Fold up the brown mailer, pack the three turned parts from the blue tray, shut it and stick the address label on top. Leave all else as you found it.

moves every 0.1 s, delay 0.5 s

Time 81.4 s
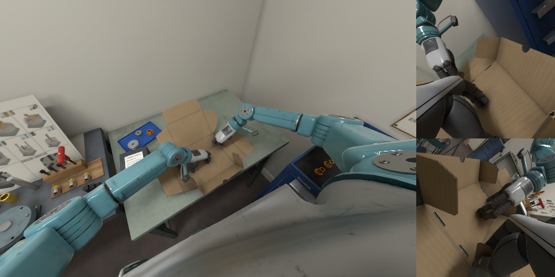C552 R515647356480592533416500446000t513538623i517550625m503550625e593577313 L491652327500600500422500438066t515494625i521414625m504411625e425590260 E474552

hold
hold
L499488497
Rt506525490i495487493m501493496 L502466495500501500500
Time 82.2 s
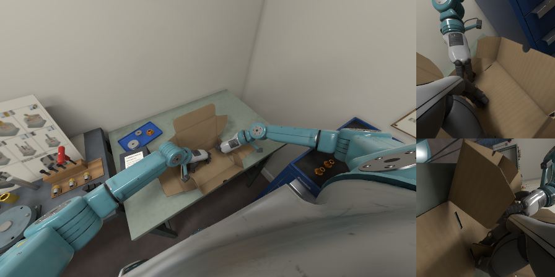C552 R517650353469580552415500448000t513537623i524548625m503549625e601578304 L491651326499600499422499438067t515494625i521413625m504411625e424589260 E474552

L529496483510530514500t500499500i500501500m500501500
L529498483510530514500t500500499i500501500
L529499483511530514500t500496500i500504500m500502500
L528500483511530514500t500499500i500501500e525493510
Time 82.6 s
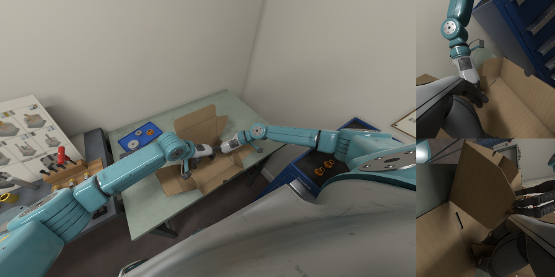C552 R517650353469580551415500448000t513537623i521549625m503550624e601578304 L498633322493600507413497450068t515494624i521412625m504411625e423583265 E474552

L528500483510530514500e528502504
L527503484510529513500t500500501i500499500m500502500e530508499
L526515487509524511500t500499500e530516493
L522528491507518508500t500499500i500501500e529522487
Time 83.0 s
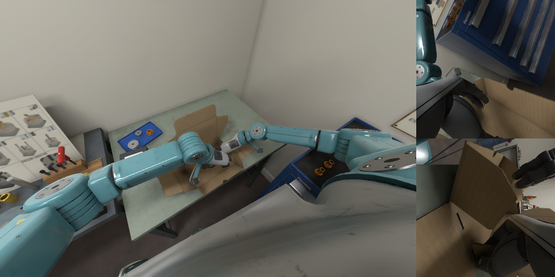C552 R517651353469580551415500448000t513538623i518550624m503550625e601578304 L509632316481594528402483489065t515493624i521414625m504412625e431578271 E474552

L513532495503510505500e521524483
L504527500501504501500t500498500i500502500m500502500e511520484
L498520507500499495500t500496500i500503500m500501500e500515488
L495514514500495491500t500498500m500502500
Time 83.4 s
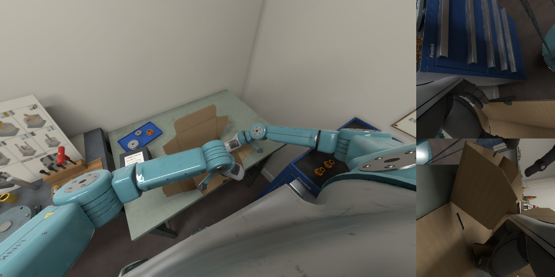C552 R517651353469580551415500448000t513538623i518550624m503550625e601578304 L520634310479585549410464524063t515492625i521414625m504415625e443580271 E474552

Rt509525489m502493497 L495505517499493486500t500496500i500503500
L495498517499492484500t500489499i500508500m500505500
L494491517499492486500t499500500i500501500m500500501
L493487517499494490500t500493500i500506500m500503500e487495504
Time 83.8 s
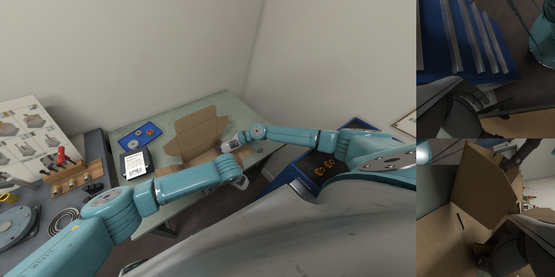C552 R517651353469580551415500448000t513538623i518550624m503550625e601578304 L524645310482583553413461531059t515490624i521416625m504416625e448589265 E474552

L490488519t500504500i500498500m499502500e488487511
L489491519500499498500e492486511
L492495513
L496498506m499503500
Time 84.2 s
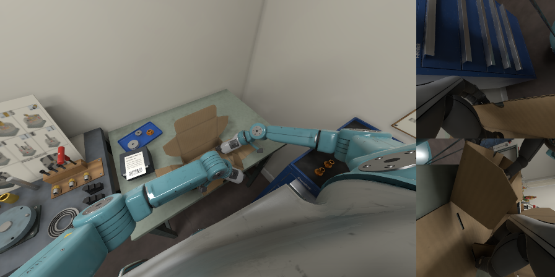C552 R517651353469580551415500448000t513538623i518550625m505550625e601578304 L522645316493586551404480521048t515483624i521422625m505418625e443592262 E474552

Rt510524489m500492495
hold
hold
hold
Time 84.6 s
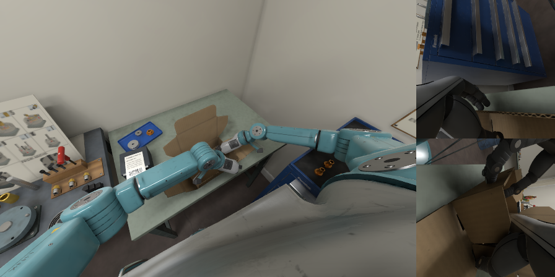C552 R517651353469580551415500448000t513538623i518550625m505550625e601578304 L519641323496586550403485519052t515486624i521420625m504418625e440587265 E474552

R501504498503498502500 Lm500504499
R502504498506497504500
R503504499507496505500
R503504499507496504500
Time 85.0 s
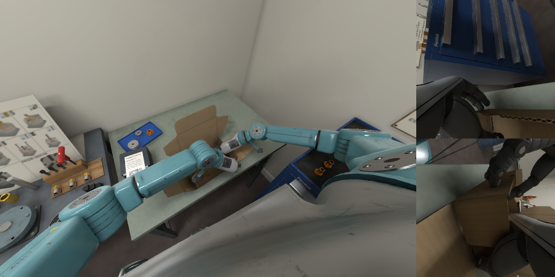C552 R517651353469580551415500448000t513538623i518550625m505550625e601578304 L518641323496586550403485519052t515487624i521420625m504419626e439587266 E474552

R503506499507496504500
R502507499506497503500 L499498499m499503500
R502506499503498502500 L496483488500498500500
L490468477499495498500m499503500e472495500
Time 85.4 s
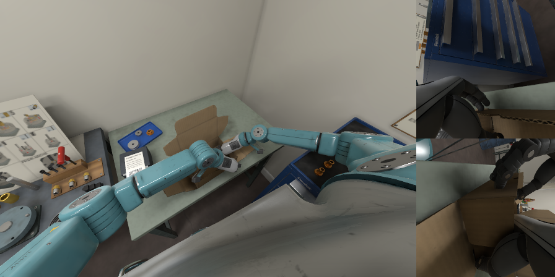C552 R517651353463575555417500445000t513538623i518550625m505550625e602580301 L518641323496586550403485519052t515487624i521420625m504419625e439587266 E474552

L476467472495486492500m500499500e457498492
L462476473491477487500i500499500m501498500
L455484475490472484500m501497500
Rt510524490i502484493m499491496 L453489477489470482500t500501500
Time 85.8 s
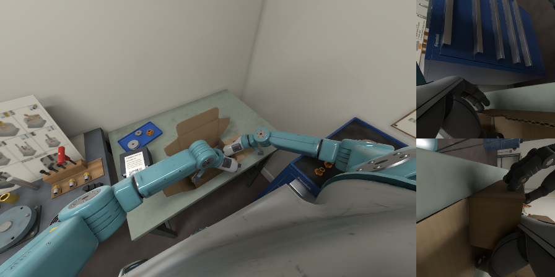C552 R517651353458569559419501441000t514538623i518550625m505550625e602583298 L518638321496586550403485518051t515487624i521420625m504421625e437587265 E474552

L451490480489469482500
L448488484489469482500
R501506499m501494497 L446484489490470483500
Rt509525489i500485492m501495497 L445483493490470483500
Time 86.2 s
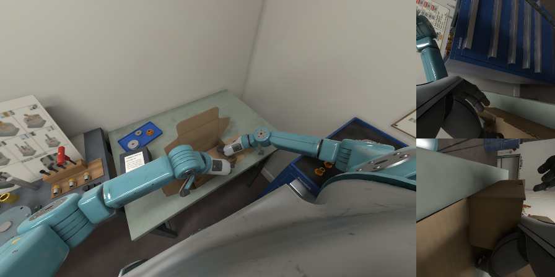C552 R518651353458569559419501441000t514538623i518550625m505550625e603583298 L504627310498591541400501491052t515487624i521420625m504420625e419590257 E474552

L446489492489470483500
Ri499486493 L448498489489470483500
Ri497487494m501495497 L452511483490470483500
Rt501524490i496486493m502493496 L457523478490470483500t500501500i500499500m500499500
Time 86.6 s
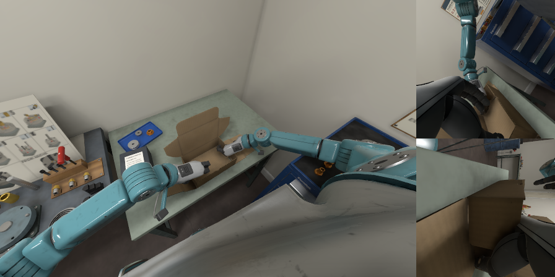C552 R518651353458569559419501441000t514537624i519550625m503550625e603583298 L483621302507596528417521448053t515487624i521419625m504419625e403595236 E474552

L461531475490470483500
Ri502483492 L464535475490470483500
L472542479491475486500
L481546485493482490500
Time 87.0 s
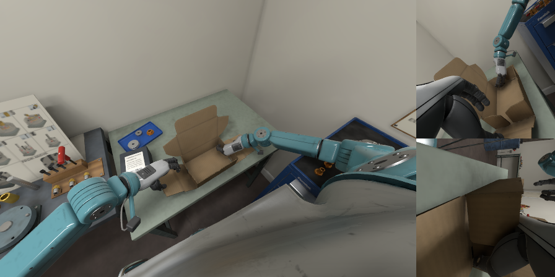C552 R518650353457568560419501442000t517537624i524549625m503550625e603583298 L462620297522596519454528416053t515487624i521419625m504419625e395595214 E474552

L491531493497490495500
L497512498
Rt506523490m499491495
hold
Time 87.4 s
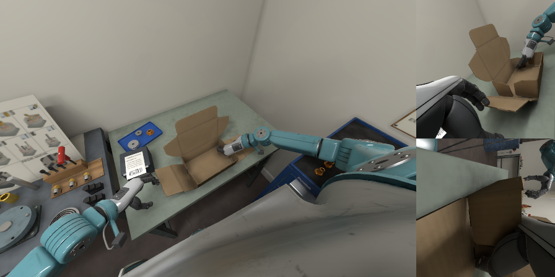C552 R518651353458570558419501441000t514538623i518550625m505550625e602583299 L448634287537591518498521402054t515488624i521419625m504418625e396594190 E474552

L501500501499500500500
R501507498m502493496
hold
L505488500502505503500t500498500i500501500
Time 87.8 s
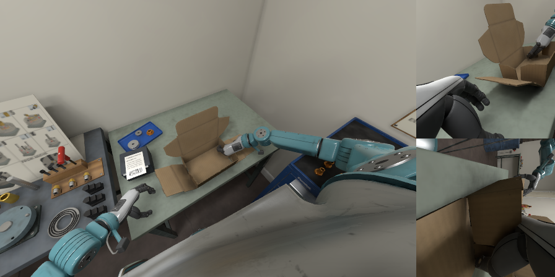C552 R518651353458570558419501441000t514538623i519550625m503550625e602582299 L446642285539590519507518402054t515488624i521419625m504418625e399595186 E474552

L514467500504514508500t501492500i500505500m500502500
L527461500506522513500t500497500i500502500
L541474502507526515500t500497500i500502500m500501500
L551491503508528516500t500491499i500506499m500504499
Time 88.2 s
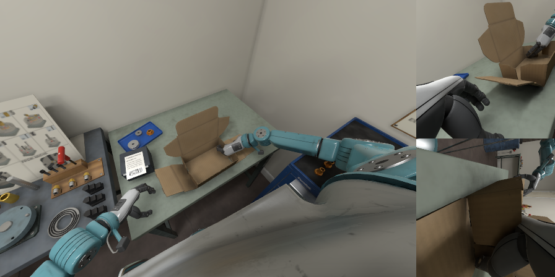C552 R518651353458570558419501441000t514538623i519550625m504550625e602582299 L446642285539590519507517402054t515488624i521419625m504418625e399595186 E474552

L556504504508528516500t500498500i500503500m500504500
L558510504508527515500t500499500i500503500m500504500
L558512505507527515500t500499500i500501500m500500501
L557512506507526515500t500491499i500506499m500501500
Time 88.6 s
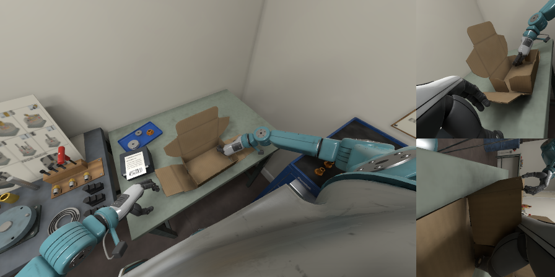C552 R518651353458570558419501441000t514538623i519550625m504550625e603582299 L456630285529594517478524405048t515484624i521421625m504420625e395594194 E474552

L557513507507523513500t500501500i500499500
L555512513505518510500t500496500i500504500m500503500
Rt507523490m500492496 L552511521502510506500t500503501i500500501m500502500
L550510528501504502500t500499500i500503500m500504500
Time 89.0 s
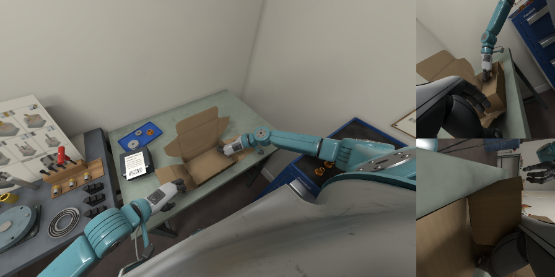C552 R518651353458570558419501441000t514538623i519550625m504550625e602582299 L479633287514597519438524425040t515480624i521426625m504424625e404603211 E474552

L548510531i501500500m500501500
Rm501494497 L543509536t500492498i500505499m500502499
L537508542t500499500i500501500m500503500e534487539
L524505539t500494499i499504499e518480540
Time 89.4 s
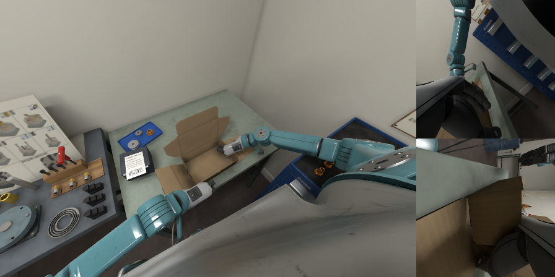C552 R518651353458570558419501441000t514538623i519550625m504550625e602582299 L501638292505597524418517446034t515476624i521429625m504426625e420607229 E474552

L507501528t500503501i500499501m500500501e501480531
L495498518t500499500i500501500m499500500e490484521
L491497514t500504501i500498501m500501500e487485517
R501507498503499501500e500503498 L492498511e489488513
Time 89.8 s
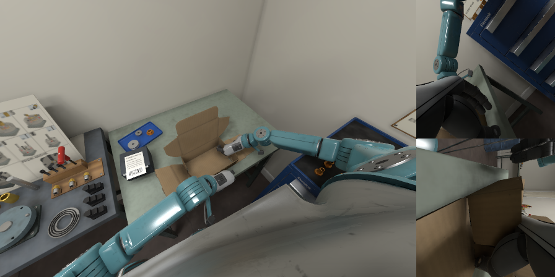C552 R518651353458570558419501441000t514538623i519550625m503550625e602582299 L519642307504597524417517447027t515472623i521432625m505429625e437606243 E474552

R501507497505497499500e500501498
R501506497506496498500e501501498 Lm499501500
R501506497506495497500
R501507497507495498500 Lm498501500
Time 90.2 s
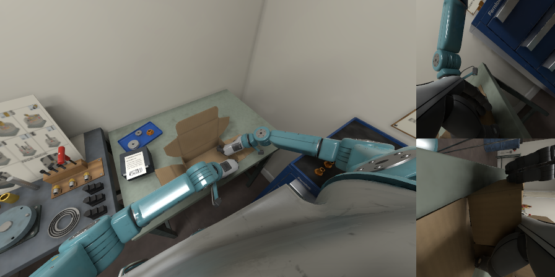C552 R518651353458570558419501441000t514538623i519550625m504550625e602583299 L520642316505597524417517447028t515474624i521431625m505430625e436598254 E474552

R502508497508495499500
R502509497507496500500 L499500500
Rt502523490i501484493m501493496 L502499496e499499500
L504499493e498499501
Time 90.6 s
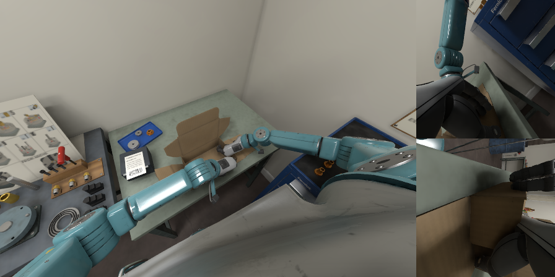C552 R518651353458568561422507438000t515538623i519550625m504550625e603581300 L519641316505597524417517447030t515475624i521431626m505430625e435597256 E474552

L506499491e499499501
L505500493m501500500e500500501
L503499497
hold
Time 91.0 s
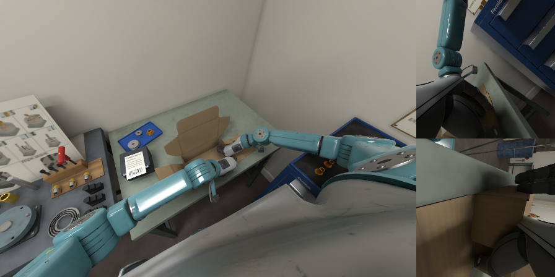C552 R518651353458566562425513436000t516538624i519551625m504549625e603580301 L520641316505597524417517447030t515475624i521431626m503430625e435597256 E474552

hold
hold
hold
hold
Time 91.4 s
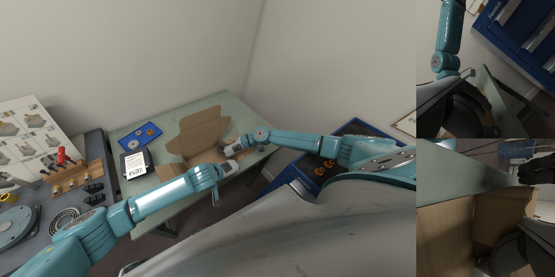C552 R518651353458566562425513435000t515538623i518551625m504549624e603580301 L521641313505597524417517446030t515475624i521431626m504431625e434596256 E474552

L501501500
hold
hold
L501500500
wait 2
L485494486500499499500m500499500
L468487473499497498500t500503500i500498500m500497500
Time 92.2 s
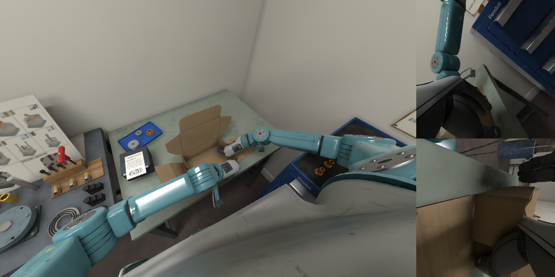C552 R518651353458566562425513435000t515538623i518551625m504549624e603580301 L522641313505597524417517446030t515475624i521431626m504431625e435596256 E474552

L455483473497493496500
L451482481496489494500i500498500
L449483487495486492500t500502500i500497500m500498500
L448483491495484491500t500502500m500498500e459495469
L447483495494484491500t500503500i500497500m500497500e461491470
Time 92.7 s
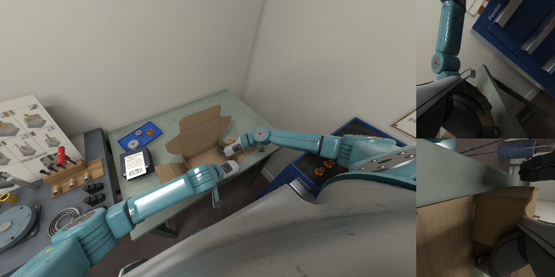C552 R518651353458566562425513435000t515538623i518551625m504549624e603580301 L517639308506597524418518446030t515476624i521431626m504430625e427598251 E474552

L446484500494484491500e463488471
L446485502495484492500t500503500i500497500m500497500
L446486502495484492500
L447488500494483490500t500503500i500497500m500497500
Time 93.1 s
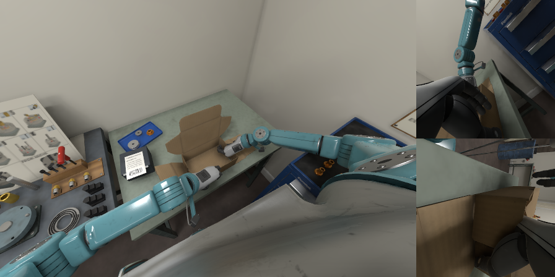C552 R518651353458566562425513435000t515538623i518551625m504549624e603580301 L498631301512597520430522432036t515479624i521427626m504427625e410598239 E474552

L447491495494482489500
L452500482493478487500t500504500i500497500m500497500
L458510470492475486500t500502500i500498500
L464519465491474485500t500504500i500497500m500497500
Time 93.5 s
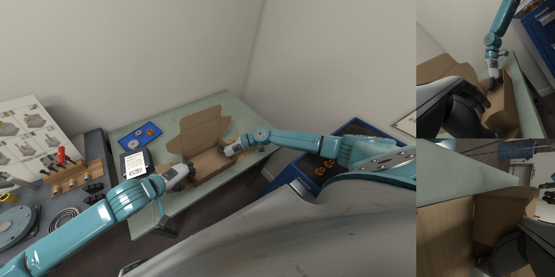C552 R518651353458566562425513435000t515538623i518551625m504549624e603580301 L476624300520597517451525416042t515482624i521424626m504424625e395592226 E474552

L470526469492475486500t500502500
L485536488494483491500t500502500i500498500m500498500
L502542508497491495500
L516528520e520527516
